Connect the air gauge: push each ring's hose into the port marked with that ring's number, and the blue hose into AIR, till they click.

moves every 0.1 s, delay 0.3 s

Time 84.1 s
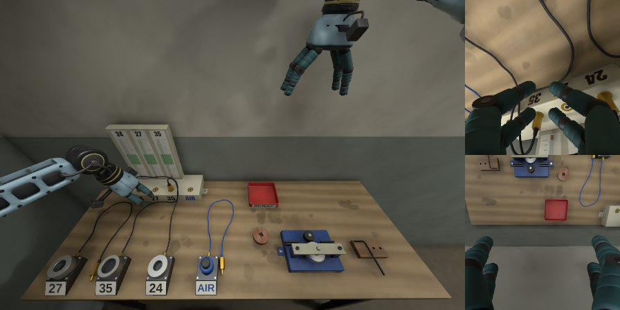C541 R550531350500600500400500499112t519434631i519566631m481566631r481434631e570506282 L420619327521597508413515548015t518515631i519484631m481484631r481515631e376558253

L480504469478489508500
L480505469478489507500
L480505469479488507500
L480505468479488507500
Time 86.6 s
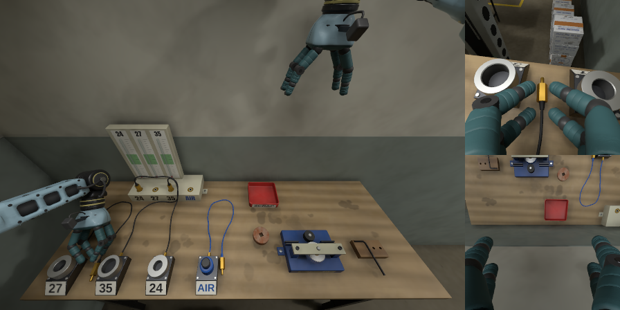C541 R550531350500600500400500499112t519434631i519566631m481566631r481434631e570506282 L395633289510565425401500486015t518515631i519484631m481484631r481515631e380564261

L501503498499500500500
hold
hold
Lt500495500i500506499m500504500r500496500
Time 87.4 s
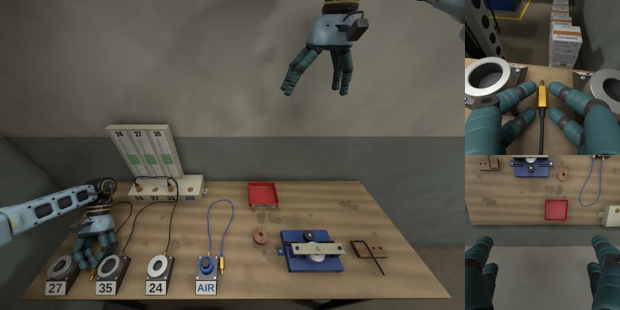C541 R550531350500600500400500499112t519434631i519566631m481566631r481434631e570506282 L396638286510559420401500487010t518513631i519487631m481485631r481515631e382567264

Lt500495500i500505500m500505500
Li500505500m500505500r500493499
Lm500505500r500493499
L502501498t500498499i500503499m500502499r500495498
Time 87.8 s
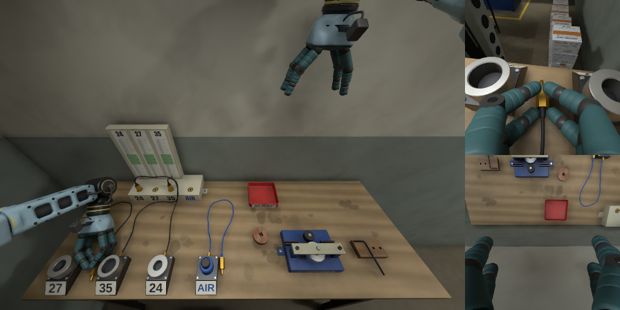C541 R550531350500600500400500499112t519434631i519566631m481566631r481434631e570506282 L395638286510559420401499487000t518507631i519492631m481489631r481513632e382567264

L501497499503500500500t500496498i500505497m500505498r500492497
L501493501506500500500
L500484505511500501500m500504498r500493497
L500477508514500501500
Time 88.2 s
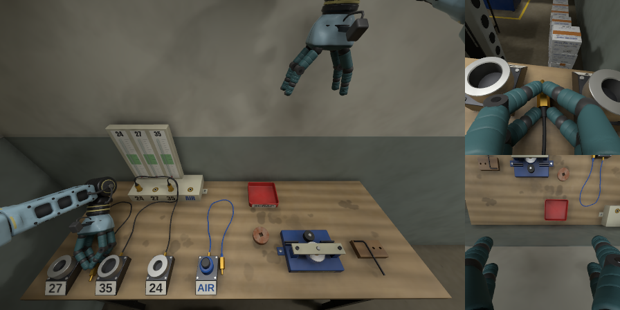C541 R550531350500600500400500499112t519434631i519566631m481566631r481434631e570506282 L395638286510559420401499487000t518506632i519493632m481491631r481513632e382567264

L500477508513500502500
L500482506510500501500
L501490503506500501500
hold
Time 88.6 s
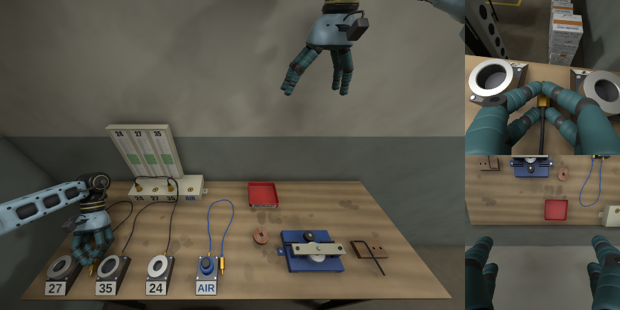C541 R550530350500600500400500499112t519434631i519566631m481566631r481434631e570506282 L395632289509570429401500487000t518505631i519493631m481490631r481511631e379563258

hold
L501499499
Li500504498
Lt500497499
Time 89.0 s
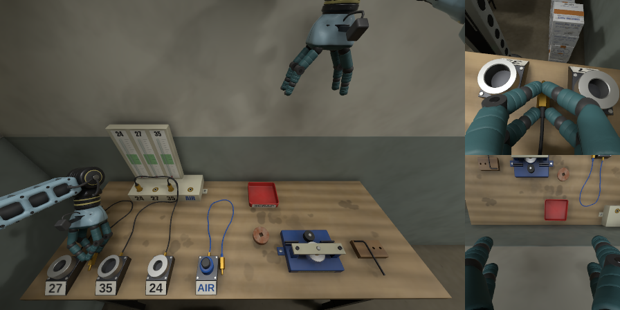C541 R550531350500600500400500499112t519434631i519566631m481566631r481434631e570506282 L395630290508574433401499487000t518505631i519493631m481490631r481511631e378561256

hold
Lt500498499
L501498501501500500500
L500496504503501499500
L500493509507502499500
L499489515512503499500
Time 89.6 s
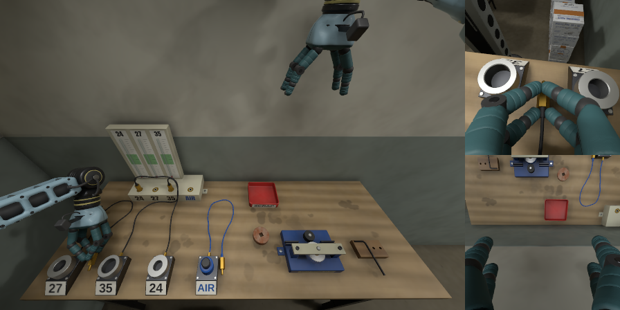C541 R550531350500600500400500499112t519434631i519566631m481566631r481434631e570506282 L395630290508574433401499487000t518505631i519493631m481490631r481511631e378561256

L500486521517504498500
L503484526520505497500
L508485528522506497500i500504498
L512486529523506497500
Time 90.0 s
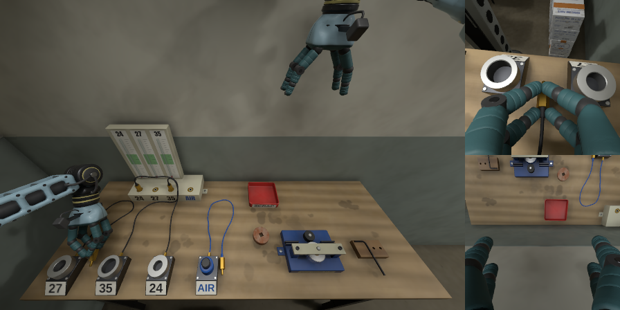C541 R550531350500600500400500499112t519434631i519566631m481566631r481434631e570506282 L395627294508580440401502490000t518506631i519493631m481490631r481511631e377560255

L517487529524506497500
L519488528523506497500
L521489528523506497500
L521490528523506497500
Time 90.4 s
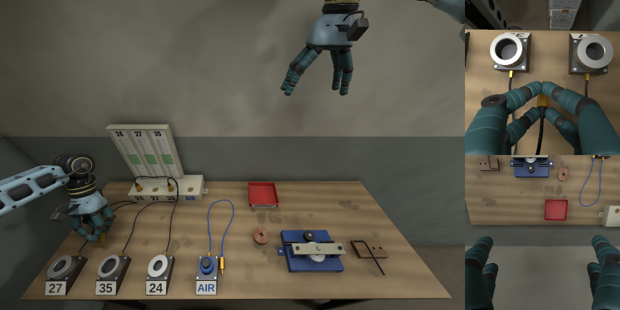C541 R550531350500600500400500499112t519434631i519566631m481566631r481434631e570506282 L397624303507591459400506497000t518506631i519493631m481490631r481511631e376558252

L521490528524506497500
L521490527524506497500
L522490527524506497500
L521490527523506497500t500498499i500503498
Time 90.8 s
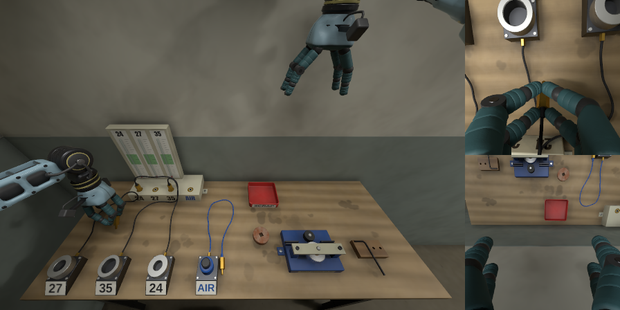C541 R550531350500600500400500499112t519434631i519566631m481566631r481434631e570506282 L403620314508598484401509506000t518506631i519493631m481490631r481511631e375557250

L521490528523506497500
L521490528523507496500
L520493528524507496500
L518496527524507497500t500499499
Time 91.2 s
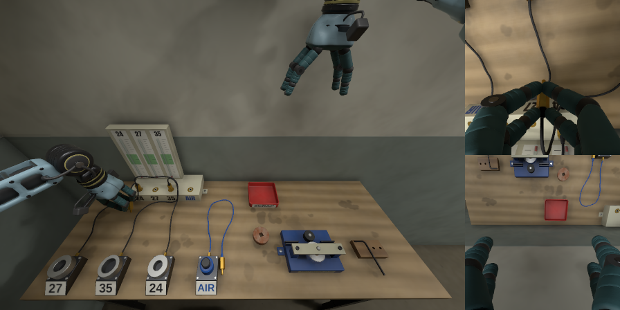C541 R550531350500600500400500499112t519434631i519566631m481566631r481434631e570506282 L411617326512598514402509517000t518506631i519492630m481490631r481511631e375556247

L514501525523506497500
L510505522521505497500
L505507517517504497500t500494497i500510496m500508496r500492497
L502507511512503498500t500486493i500521489m500519489r500481490
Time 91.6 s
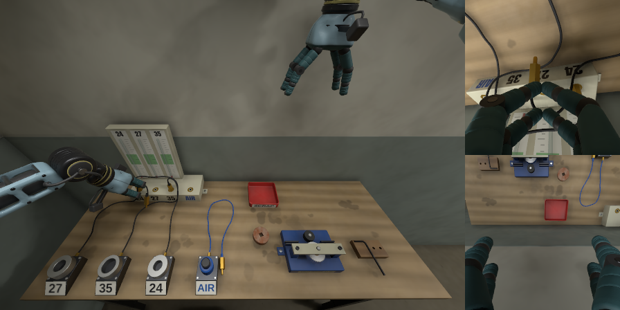C541 R550531350500600500400500499112t519434631i519566631m481566631r481434631e570506282 L417614335517592536404507526000t518505631i519492630m481493630r481507630e374557246

L501505506507502499500t500481488i500529481m500527482r500473483
Lt500481489i500528482m500526483
Lr500475484
hold
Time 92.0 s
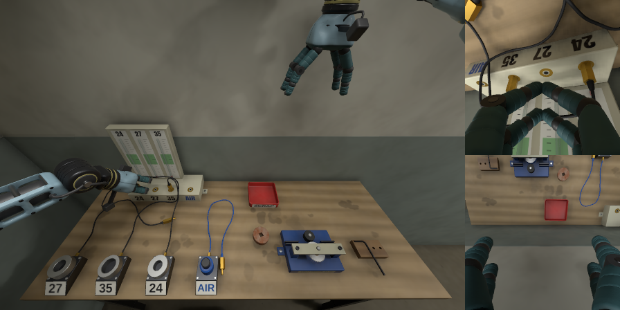C541 R550531350500600500400500499112t519434631i519566631m481566631r481434631e570506282 L419616343522581554406504533000t518505630i519494630m481495629r481506629e374557245

Lt500481490i500528482
hold
L501499495500502499500t500485491i500525485m500522486r500479486
L501497489499505497500t500496497i500511494m500509495r500492495
L502496482499509494500t500508501i500496500m500494501r500506501
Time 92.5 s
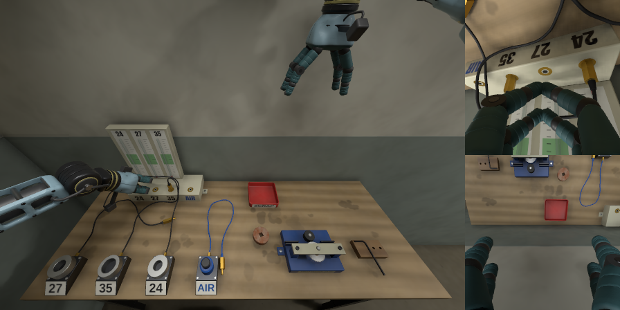C541 R550531350500600500400500499112t519434631i519566631m481566631r481434631e570506282 L420617343523580556406503534000t518504630i519494630m481495629r481505629e374558245

L504495476498514492500t500511501i500491501m500490502r500510502
L508496472499518491500
L511496470500521490500i500493501
L514499470502522491500
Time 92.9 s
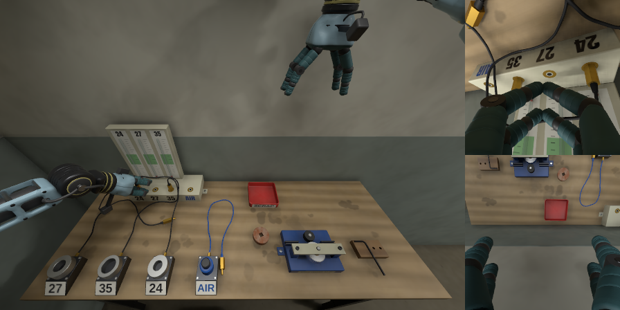C541 R550531350500600500400500499112t519434631i519566631m481566631r481434631e570506282 L420616339532579552410509542003t518510630i519491630m481491630r481509630e374556240

L516501471503523491500m500498500
L517503472504523492500
L517504474505522492500
L515505477506522494500
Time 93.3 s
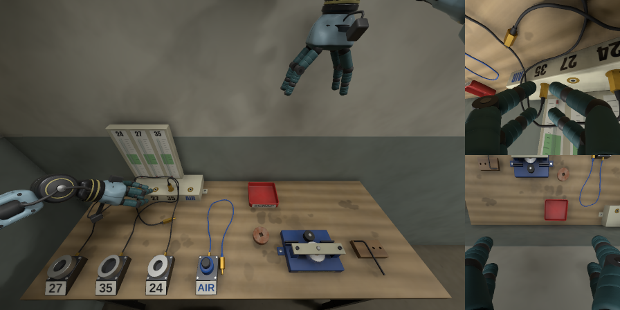C541 R550531350500600500400500499112t519434631i519566631m481566631r481434631e570506282 L425615329552574543424517563014t518515631i519485631m481485631r481515631e373555234

L512506480508521495500
L508506484511520498500
L505505487514519502500
L503503491519520507500
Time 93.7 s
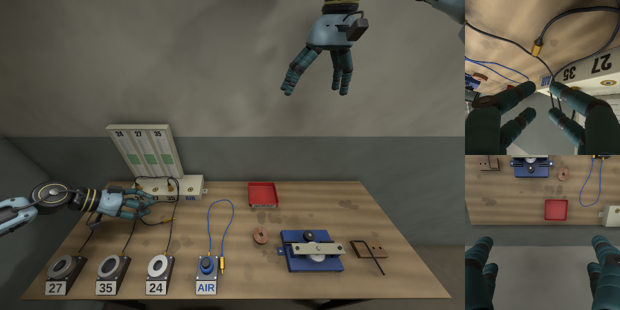C541 R550531350500600500400500499112t519434631i519566631m481566631r481434631e570506282 L430617320567567532445517582015t518515631i519484631m481484631r481515631e373555233

L502501495526524511500
L502500498533530513500
L501499499539535516500
L501499499543539518500
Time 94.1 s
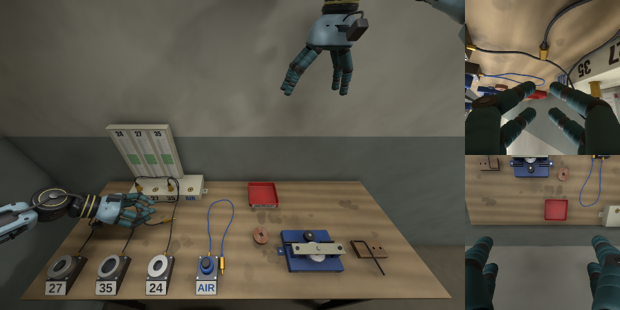C541 R550531350500600500400500499112t519434631i519566631m481566631r481434631e570506282 L431619317571564529462500593015t518515631i519484631m481484631r481515631e373555232

L501499499546542519500
L501499499548543519500
Re499501501 L501499499548544519500e500505500
L501499499548543519500
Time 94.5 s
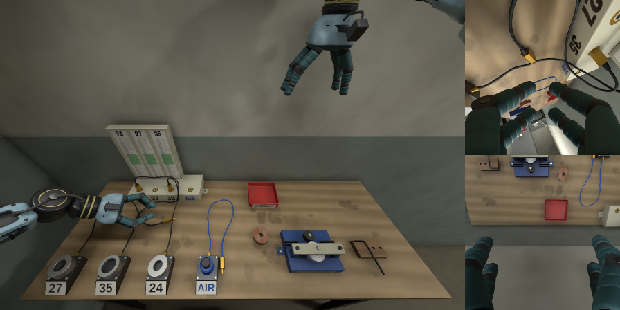C541 R550531350500600500400500499112t519434631i519566631m481566631r481434631e570506282 L431619317571565529513448585015t518515631i519484631m481484631r481515631e373555232

L501499499548543519500
L501500499547543519500
L501500499547542519500
L501499499544540518500
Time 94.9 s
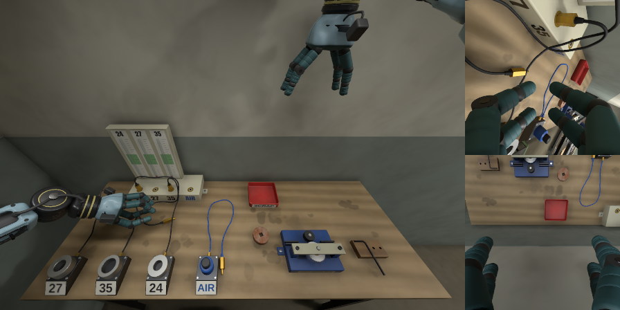C541 R550531350500600500400500499112t519434631i519566631m481566631r481434631e570506282 L431618317571564529555424535015t518515631i519484631m481484631r481515631e373556232

L501499499539536516500
L501501499532530513500
L501504499525523510500
L501508499521518508500
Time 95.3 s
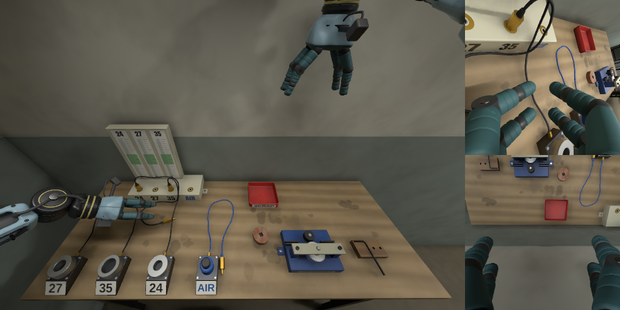C541 R550531350500600500400500499112t519434631i519566631m481566631r481434631e570506282 L431619317571564529570439464015t518515631i519484631m481484631r481515631e373556232

L501511499518516507500
L501514499517516507500
L501515499517516507500
L500515499517515507500
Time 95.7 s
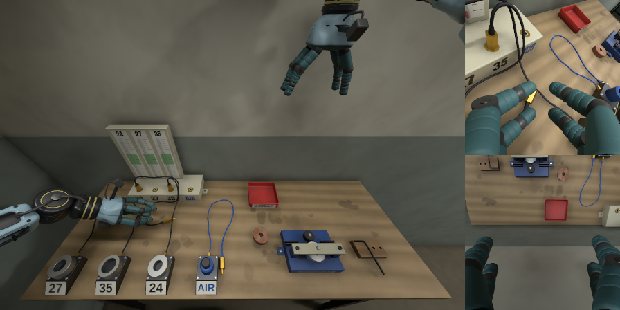C541 R550531350500600500400500499112t519434631i519566631m481566631r481434631e570506282 L431621317571564529560466428015t518515631i519484631m481484631r481515631e373556233

L501515499517515507500
L501512499514512506500
L501508499510509505500
L500504499506505503500
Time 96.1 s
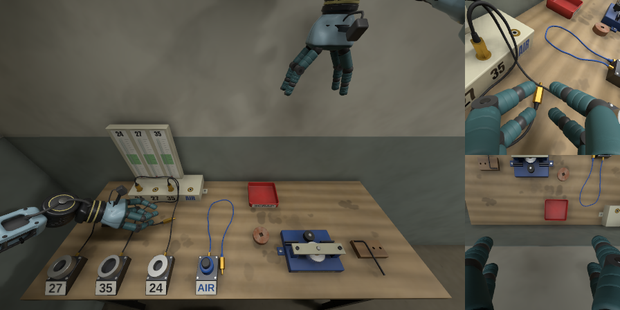C541 R550531350500600500400500499112t519434631i519566631m481566631r481434631e570506282 L431626317571564528549484414015t518515631i519484631m481484631r481515631e373557234

L500503498505504503500e501502501
L501502498504503502500e501502500
Le501502500
Le501501500
